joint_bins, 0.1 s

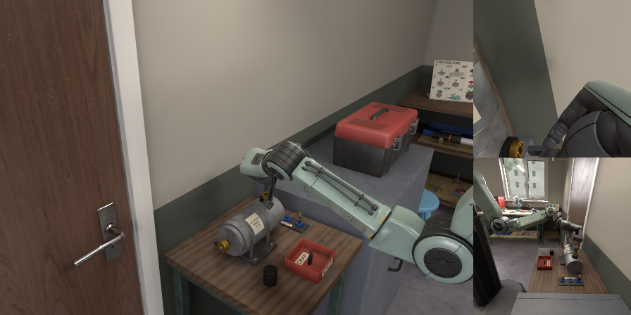R joints -22 16 95 -40 -64 -9, 713 91 179, 33 -63 -70, 93 35 12, 0, tips 19 45 149, 22 66 151, 8 54 75, -14 52 68. Torso joints 773. Camera -17 660 673, 77 -49 -41, -54 -84 1

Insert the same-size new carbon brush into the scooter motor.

128 128 127 128 128 128 0 128 128 128 128 128 128 128 128 128 128 128 128 128
